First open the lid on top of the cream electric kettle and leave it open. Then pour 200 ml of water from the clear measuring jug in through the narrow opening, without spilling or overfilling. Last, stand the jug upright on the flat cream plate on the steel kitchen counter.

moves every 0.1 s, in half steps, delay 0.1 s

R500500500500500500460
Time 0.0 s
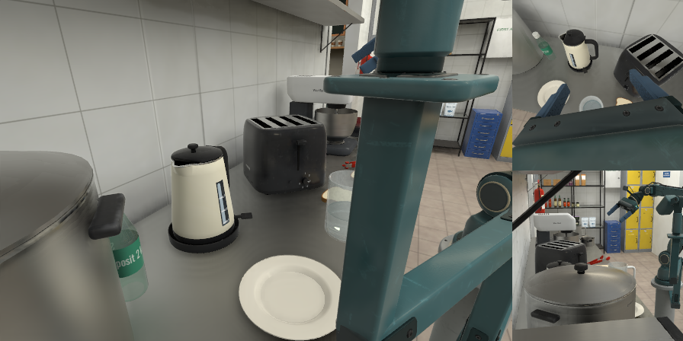C522 R557507406424561524516481597110

R492502500503498499460
R482504498506494495460
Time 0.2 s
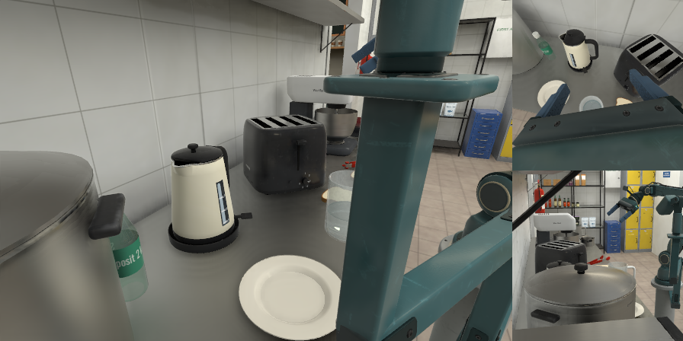C522 R556507406424561524515481597099

R468506496509490490460
R458508495514486488460
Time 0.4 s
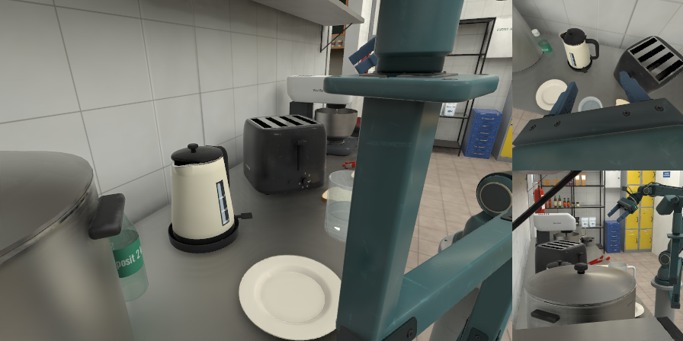C522 R553507406426563523511477597070

R452510493515484486465
R447512494515482486500
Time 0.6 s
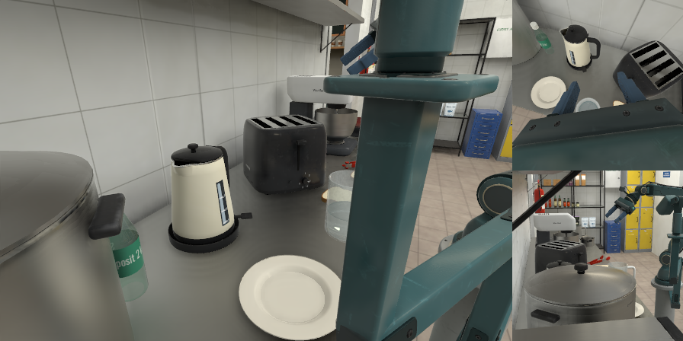C522 R549508405427564523506472596059

R443512495517480484500
R435514493520478483500
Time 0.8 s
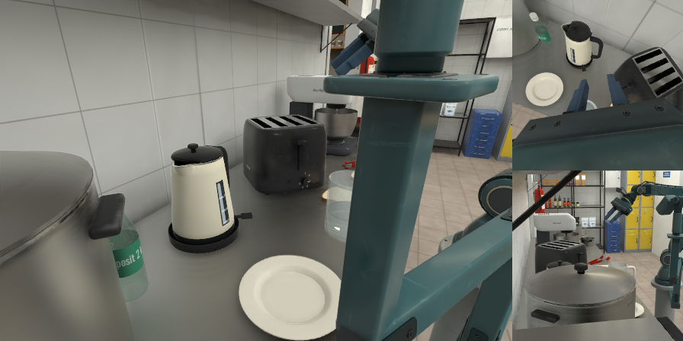C522 R541510405430568521495465594035

R428516490520474481500
R415520490524468476500
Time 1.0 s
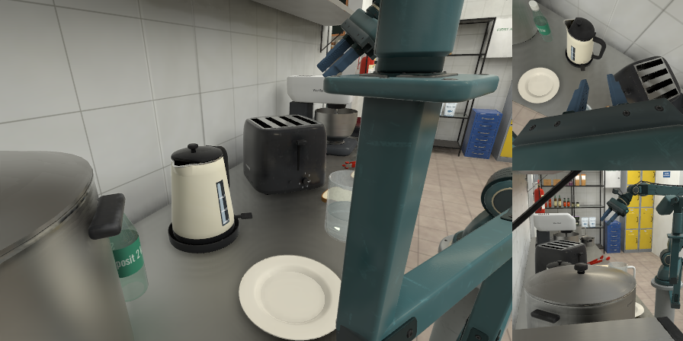C522 R533512404433571520483459590035

R402520491527464475500
R397522489525460474500
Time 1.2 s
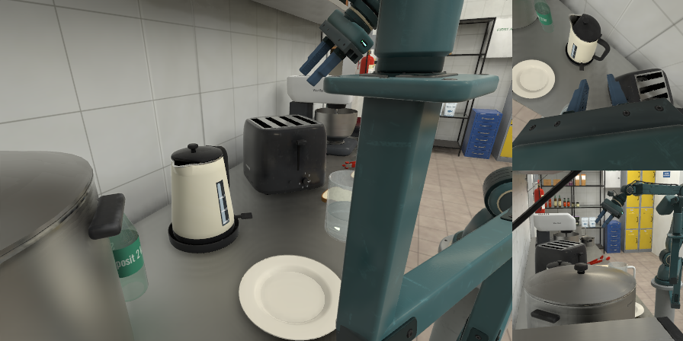C522 R526513403437575519471454584035

R399522488525460474500
R399522488524458476500
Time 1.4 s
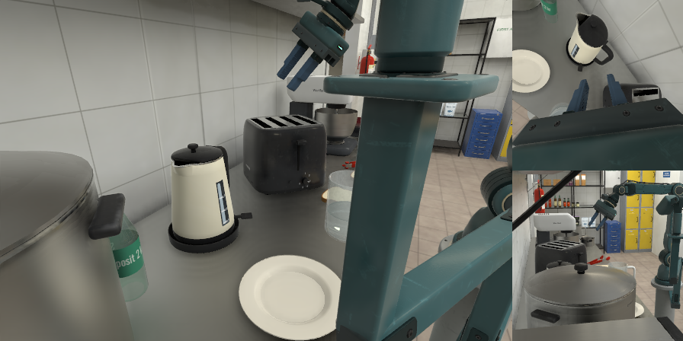C522 R512516401443580517450450571035

R399522488522456475500
R399526490520456475500
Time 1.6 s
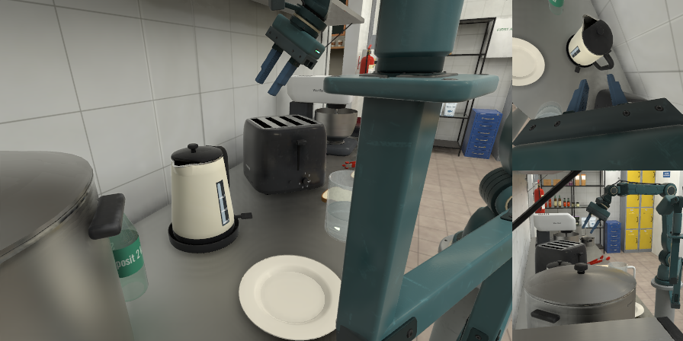C522 R501519400448584515435450557035

R400528490520456477500
R402536491517454478500
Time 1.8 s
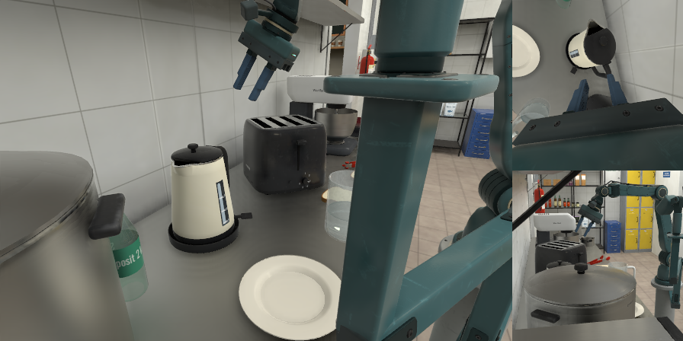C522 R490522399454588513422453542035

R408544492515454478500
R420552496515456479500
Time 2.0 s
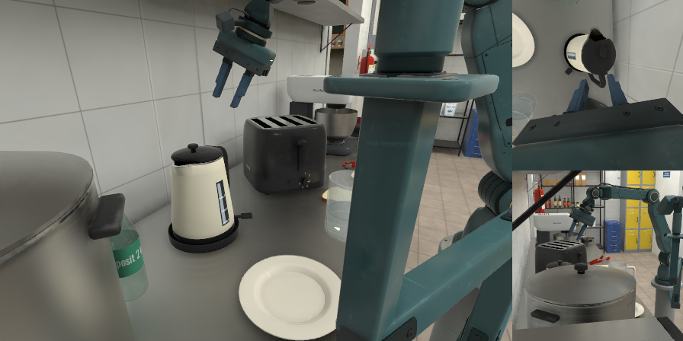C522 R480527398460591510412459525035

R440550498511464485500
R462542501507474490500
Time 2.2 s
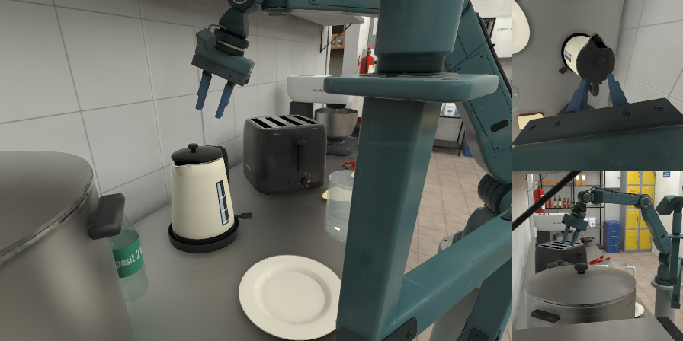C522 R474531398464593510408463513035

R480528502504484493500
R493512502
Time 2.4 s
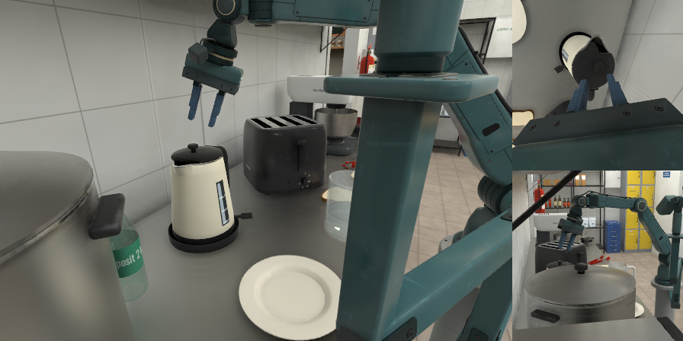C522 R470536398467594509406467503035

hold
hold
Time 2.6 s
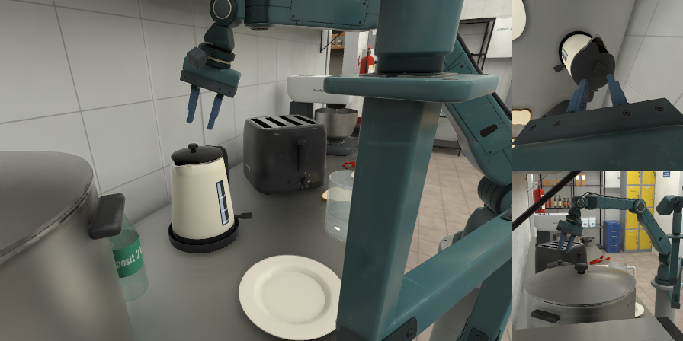C522 R470536398467594509406467503035

hold
R496510499
R492522500
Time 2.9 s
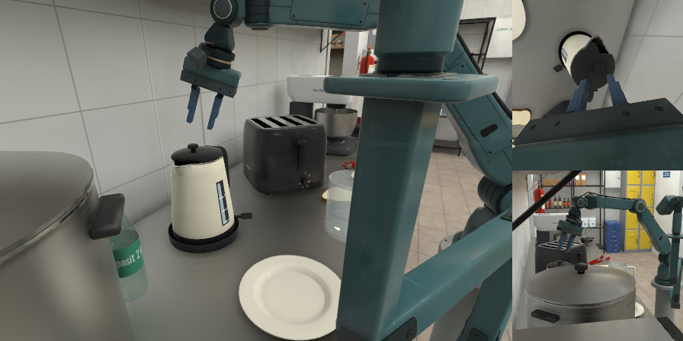C522 R470537398467594509406467503035

R485538500
R480548502
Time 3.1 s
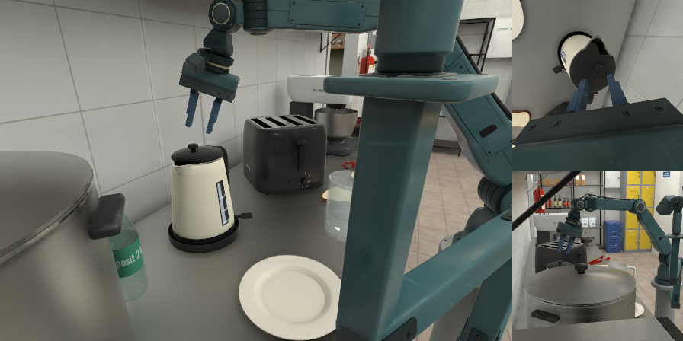C522 R469540398467594509406467503035

R480548502
R487536502
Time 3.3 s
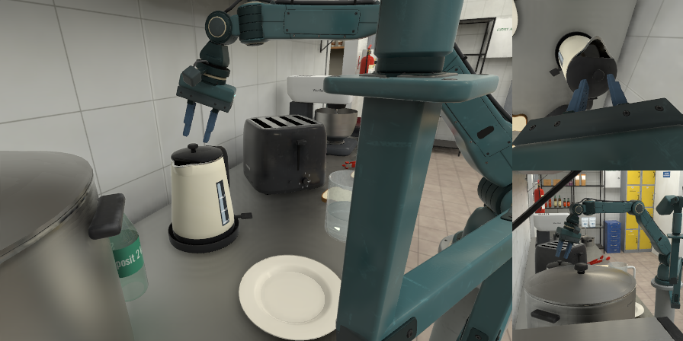C522 R466546398467594509406467503035

R491524501
R496514501
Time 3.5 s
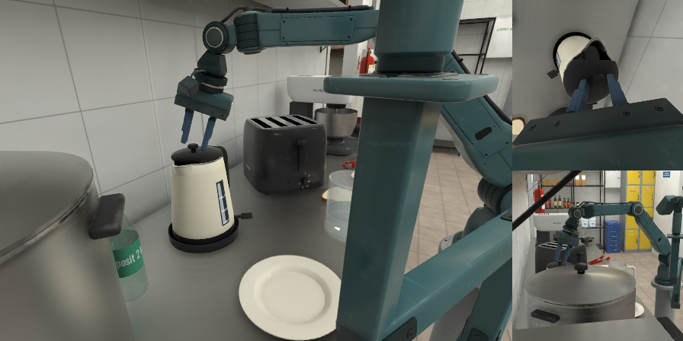C522 R466548398467594509406467503035

hold
R498502499
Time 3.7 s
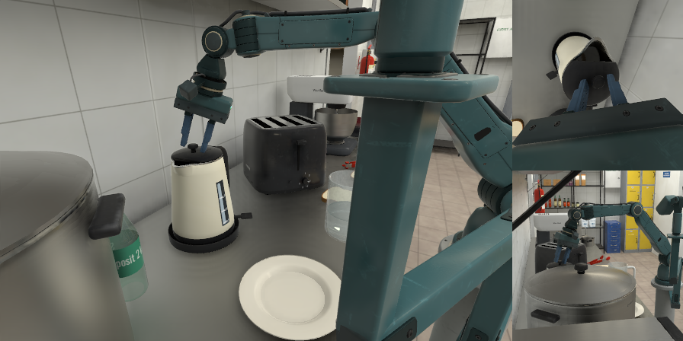C522 R465550398467594509406467503035

R498500499500500500487
R500500500
hold
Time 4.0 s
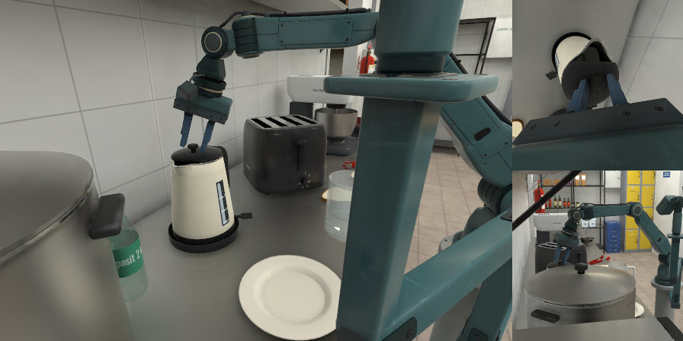C522 R465550398467594509406467503035

hold
hold
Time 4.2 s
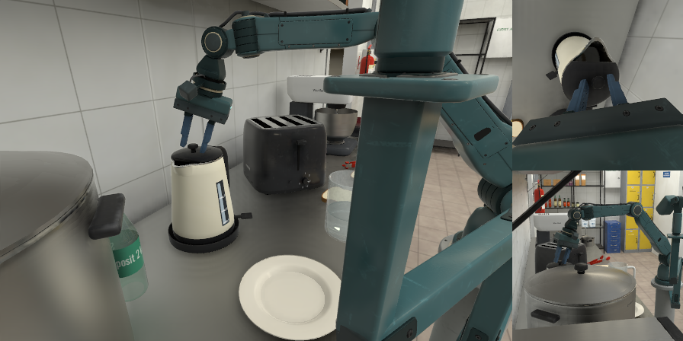C522 R465550398467594509406466503022

R500500500500500500497
hold
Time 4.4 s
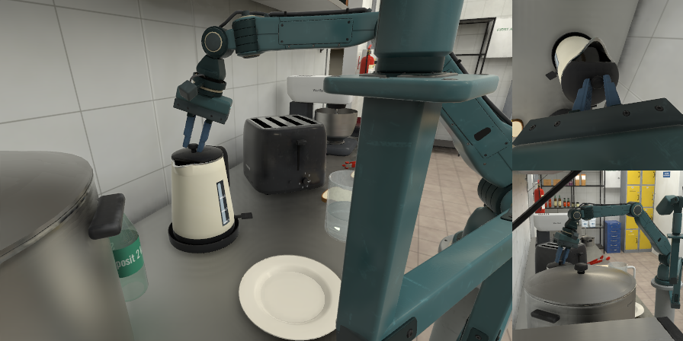C522 R465550398467594509406466503022

R500500500500500500490
hold
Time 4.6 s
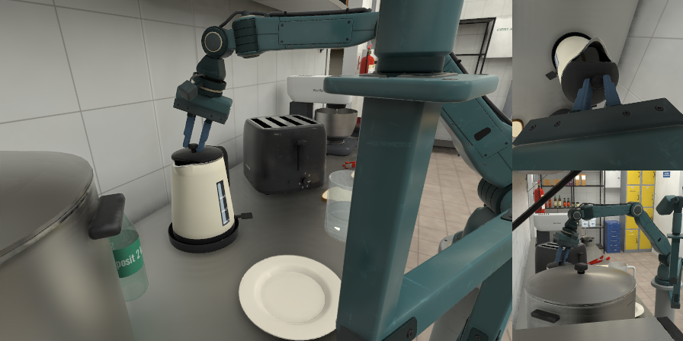C522 R465550398467594509406466503022

hold
hold
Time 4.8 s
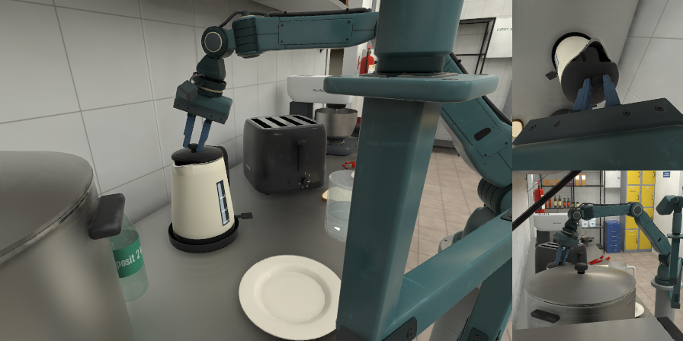C522 R465550398467594509406466503021

hold
R501494503497502501500
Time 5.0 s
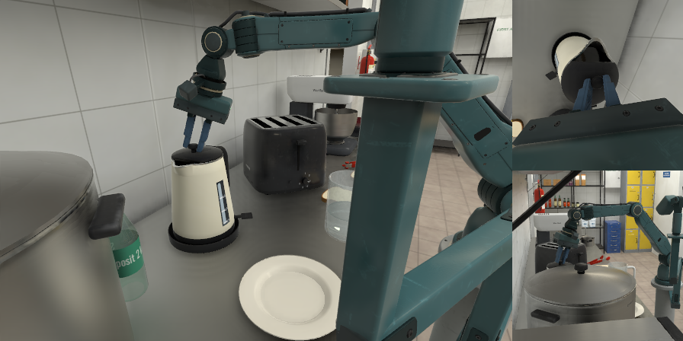C522 R465550398467594509406466503021

R503488505495504503500
R505476510492508504500
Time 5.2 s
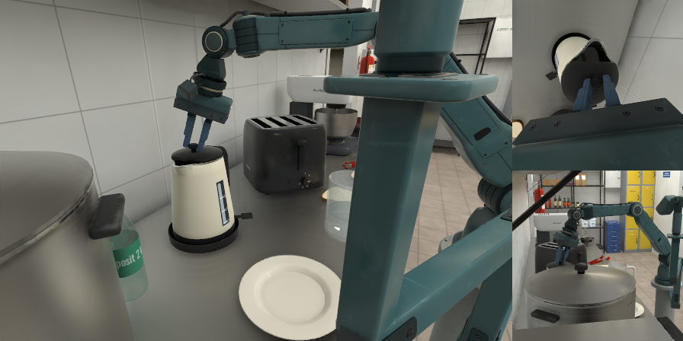C522 R465549399466594507406465505021

R508466515492512506500
R511460524490514505500
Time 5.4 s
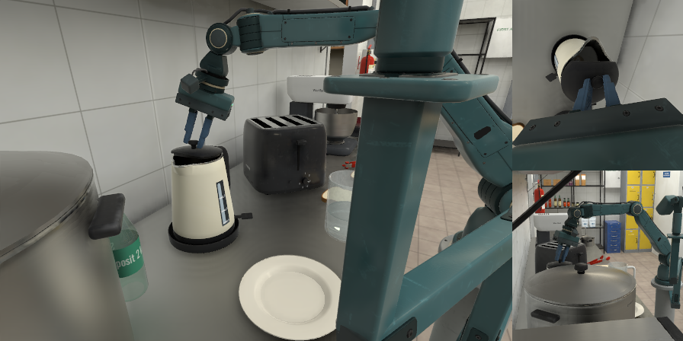C522 R465547400463593505407463508021

R514460529488516505500
R518464537488516505500
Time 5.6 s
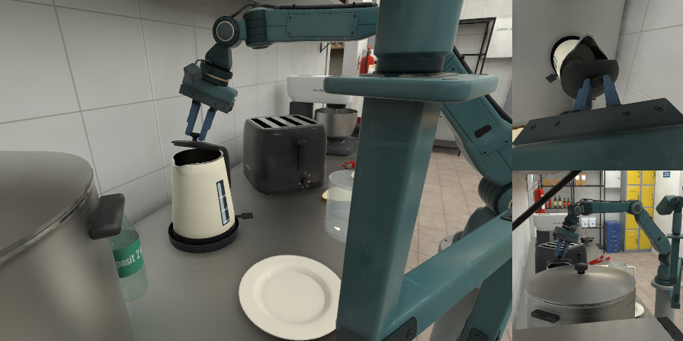C522 R467542403460592502410460517021

R519466539488516505500
R519474541486516504500
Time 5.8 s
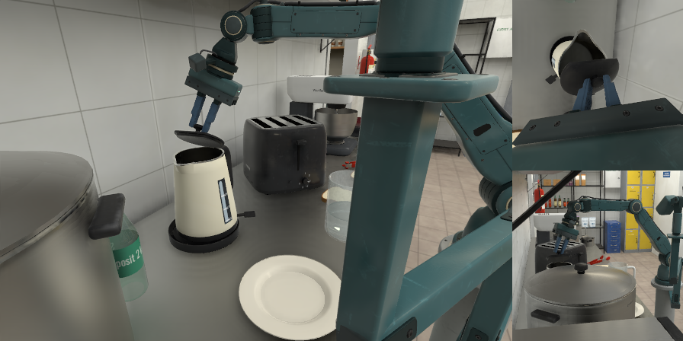C522 R468539407457590500413458525021

R520480544486516504500
R521488542488514505500
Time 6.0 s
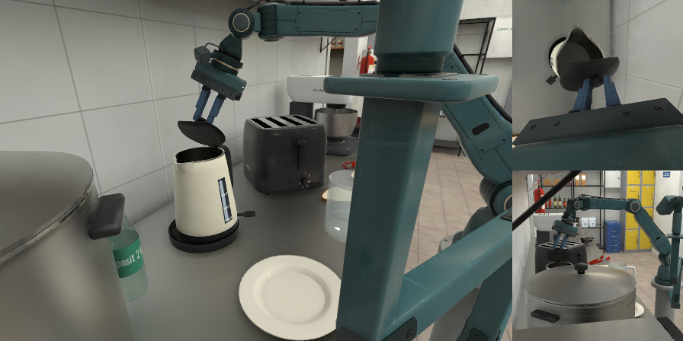C522 R470537412454589498416457533021

R518494535491510503500
R515498528494508500500
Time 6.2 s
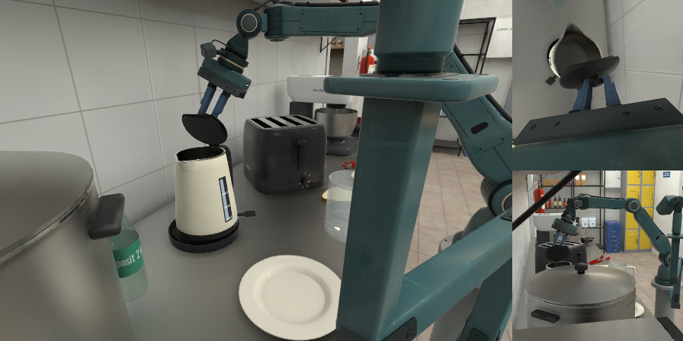C522 R472536415451587496419456538021

R509500518496506499500
R506502508
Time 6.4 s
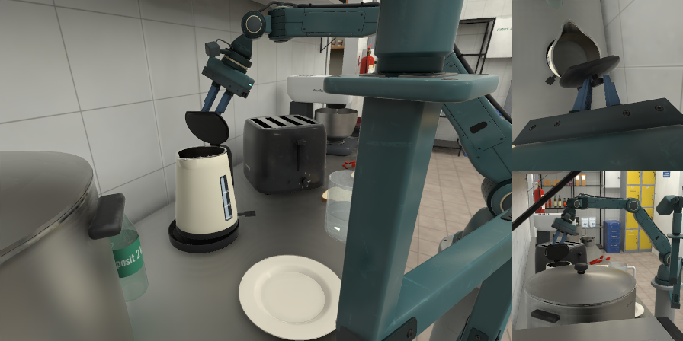C522 R472536417450587496420456540021

hold
hold
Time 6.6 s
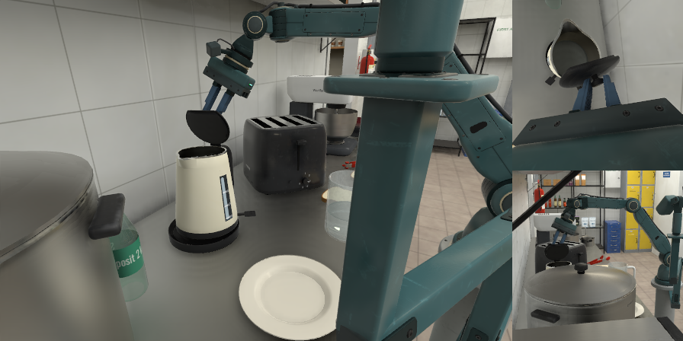C522 R473536418450586496420456541021

hold
R504502501499500497500
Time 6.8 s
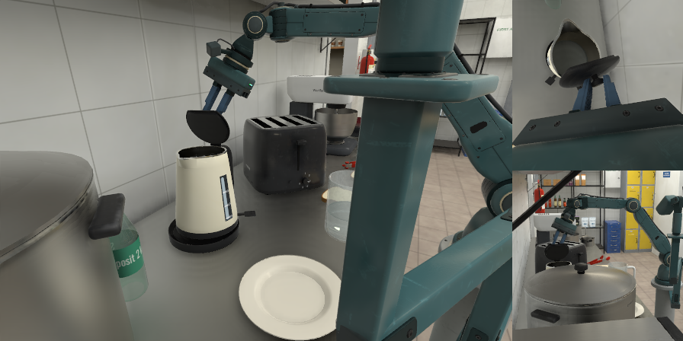C522 R473536418450586496420456541021

R506502502496500499500
R505502504494500500500
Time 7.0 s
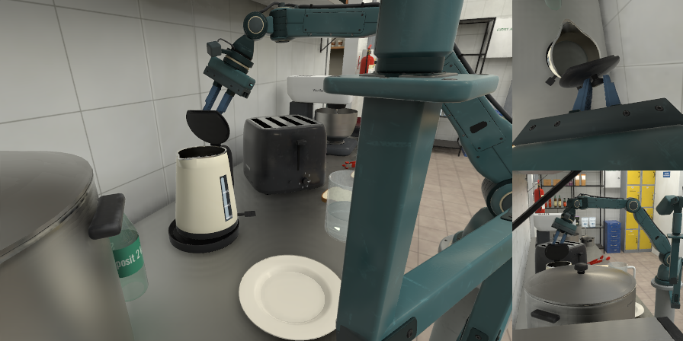C522 R473536418449586495421456541021

R508500502491500503500
R508500502487500507500
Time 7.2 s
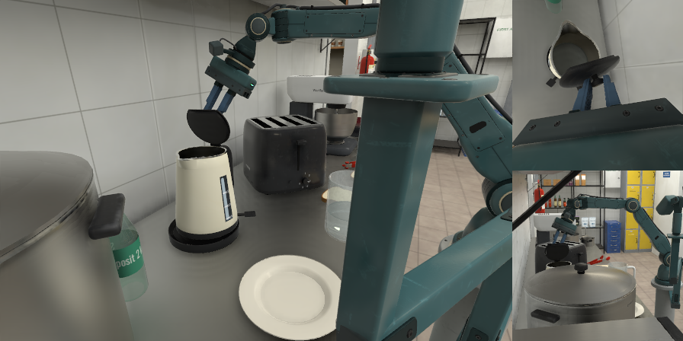C522 R473535418448585492421456543021

R508502502485500508500
R508502500485500508500
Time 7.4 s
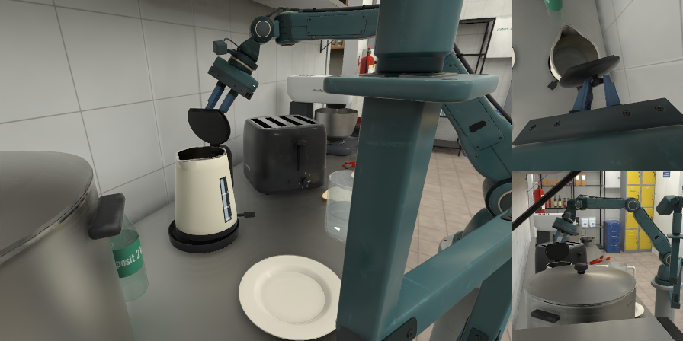C522 R474535418444581487424455547021

R510502501485500508500
R508502500486500506500
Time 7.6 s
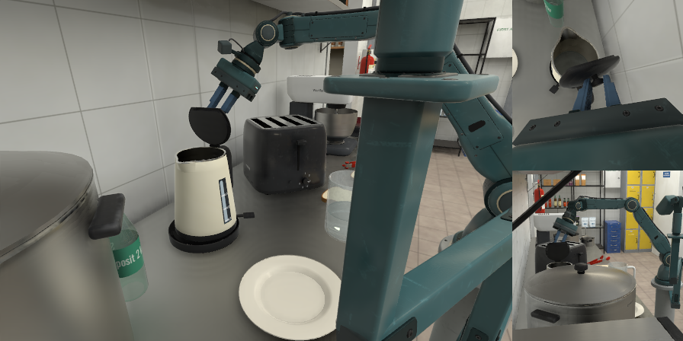C522 R474535418440578482426455550021

R508502502488498505500
R506502500492498504500
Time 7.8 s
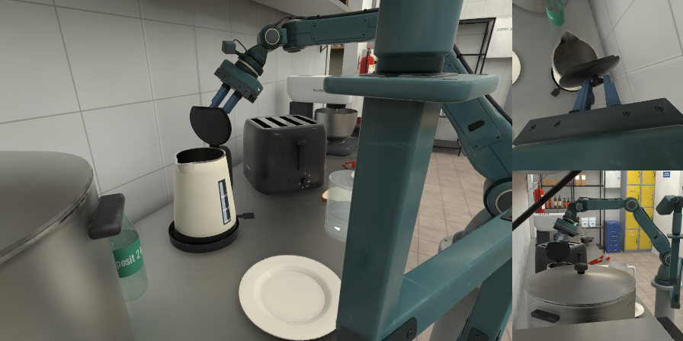C522 R475536418438576479427455552021

R506502502495498503500
R504502499498498499500
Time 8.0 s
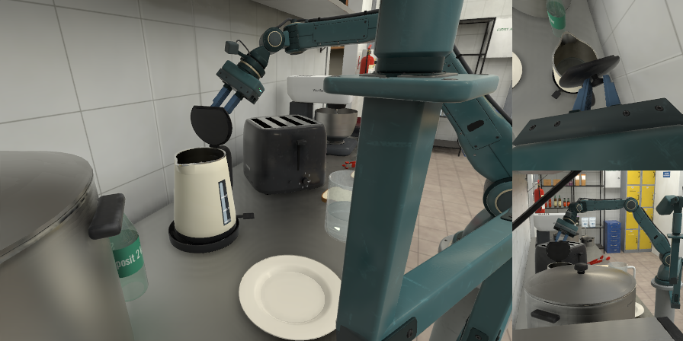C522 R475535418437574477428455553021

hold
hold
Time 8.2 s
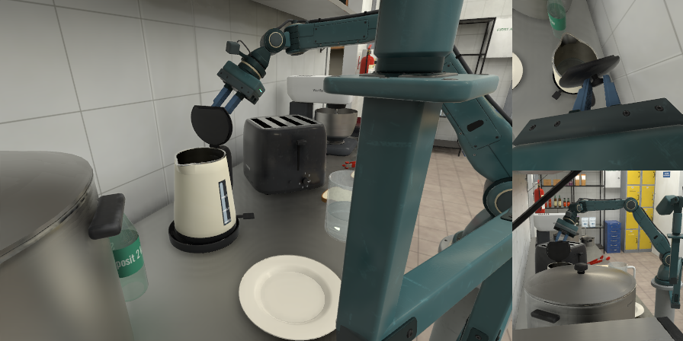C522 R476535418436573476428455553021

hold
R500500500500500500500
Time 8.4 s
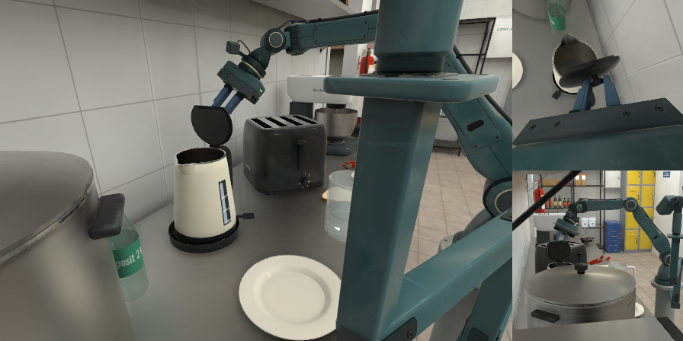C522 R476535418436574476428455553021

hold
hold
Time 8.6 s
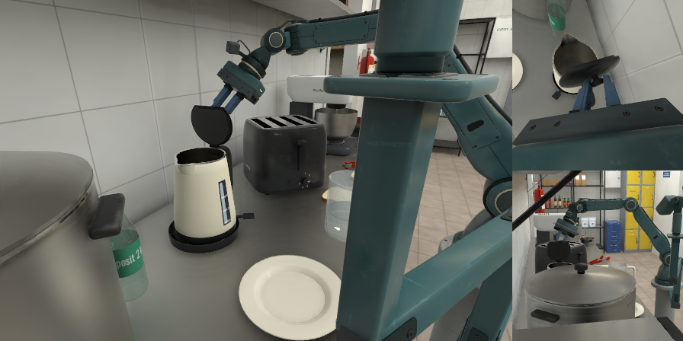C522 R475536418436573476428455554021

hold
R500500500500498500512
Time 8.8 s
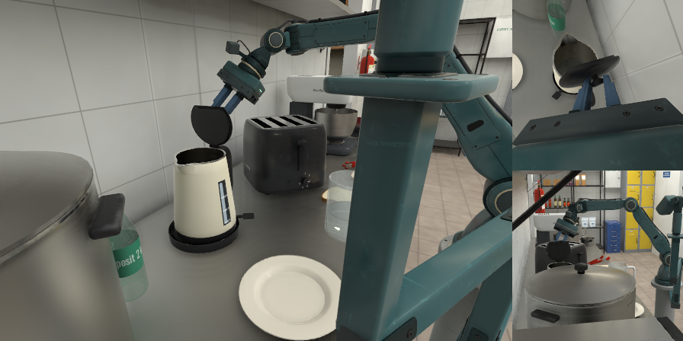C522 R475536418436573476428455554021

hold
R502500501502500501500
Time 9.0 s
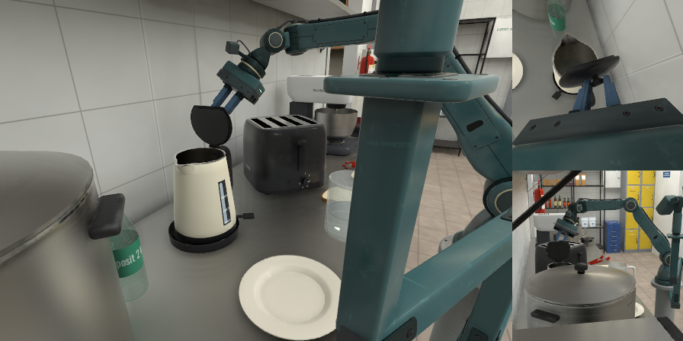C522 R475536418437573476428455554021

hold
hold
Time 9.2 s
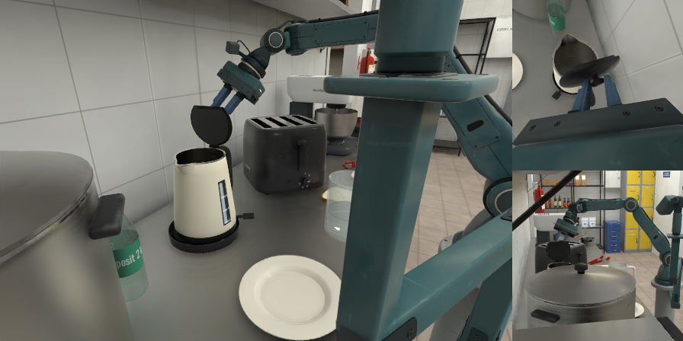C522 R476535418436573477428455553033

hold
R504498501500498500508
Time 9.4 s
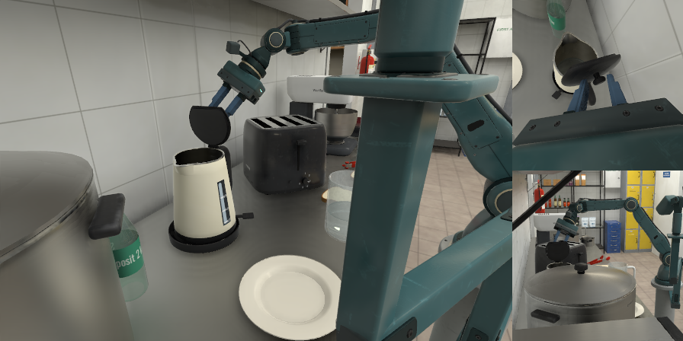C522 R476535418436573477428455553033

R513492506499498497500
R527484513501498496500
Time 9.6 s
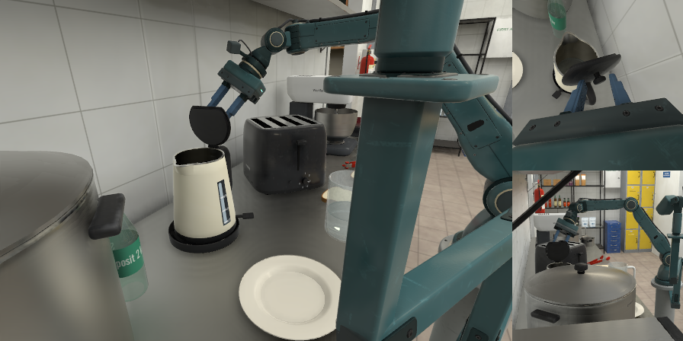C522 R477535419437574476428455553041

R552476516509498499500
R572476510517494499500
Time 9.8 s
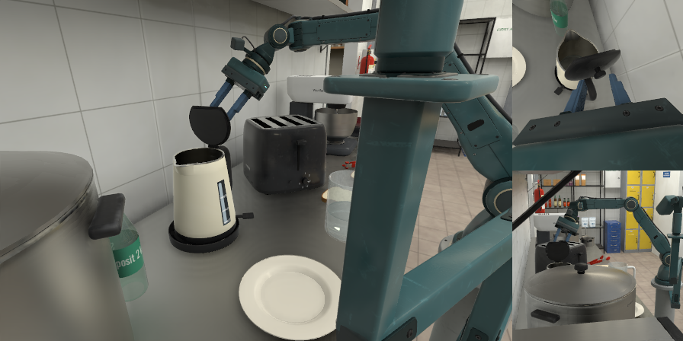C522 R482532421438575478427454551041

R582494492526490498500
R584514474533486494500
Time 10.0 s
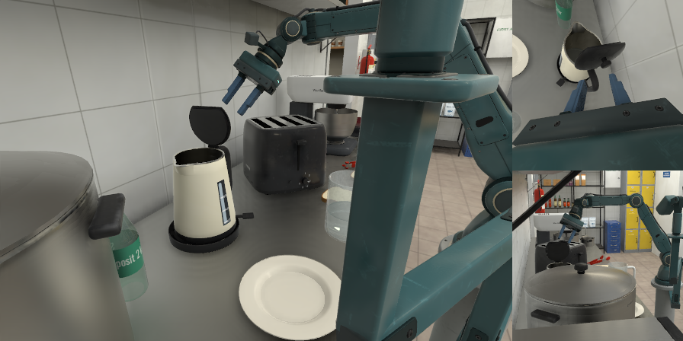C522 R491531420439577482425450544041

R584528459543482490500
R586538451548478488500
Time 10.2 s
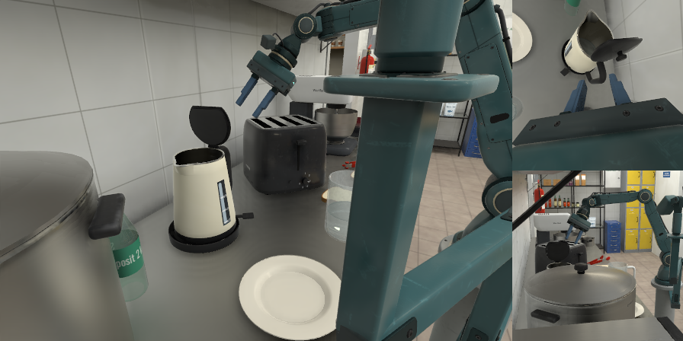C522 R498533417441580488422448535041

R587542449549474484500
R587542448551472478500
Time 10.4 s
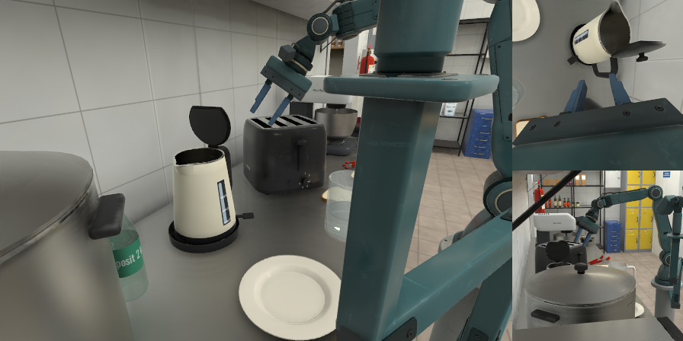C522 R509538410447585501416447514041

R587540448549472476500
R587540449546470472500
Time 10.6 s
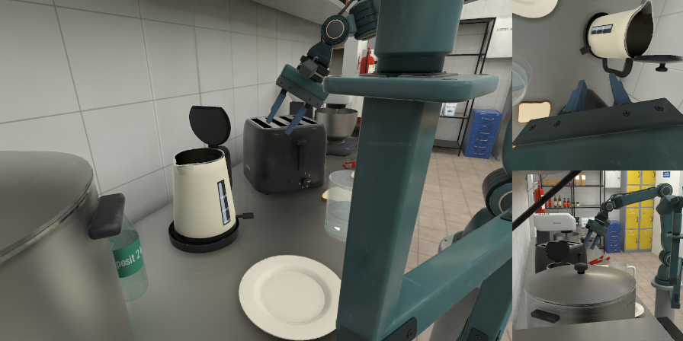C522 R519543405454588512411454495041

R587540449543470469500
R587540449540472466500
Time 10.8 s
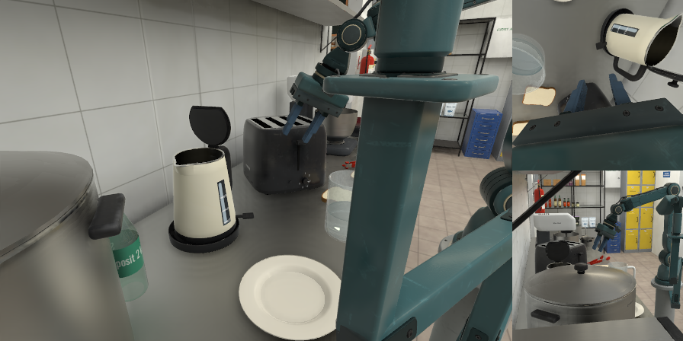C522 R526546400459589519409463482041

R587540449535474467500
R584542451530476470500
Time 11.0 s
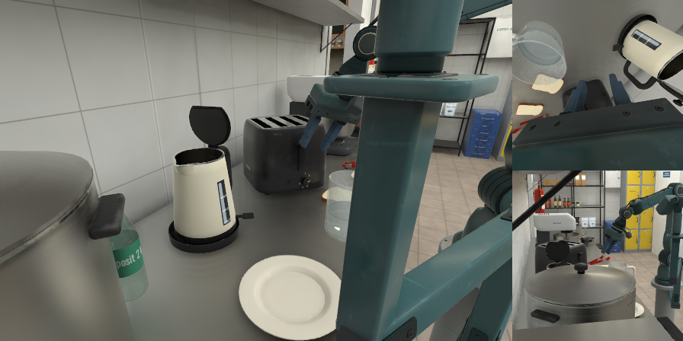C522 R538551393470590530408481465041

R575548460523482474500
R559554472515488479500
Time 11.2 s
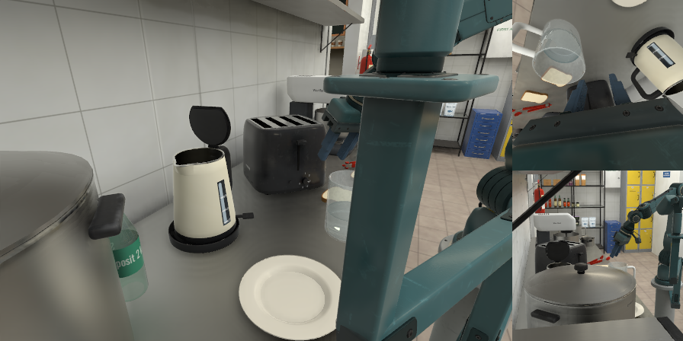C522 R546556389476590537410494457041

R533548487508492488500
R511534499
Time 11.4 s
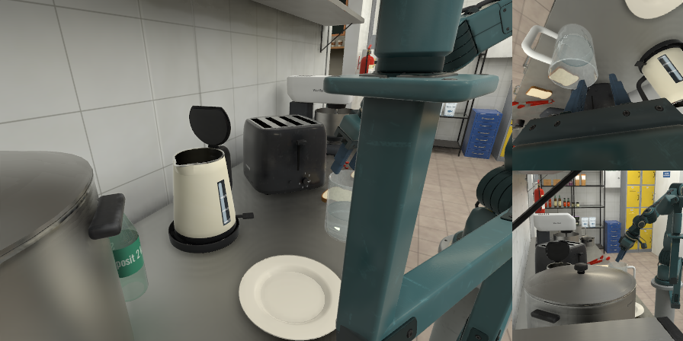C522 R550562387479590539411500454041

R501518503
R499506502
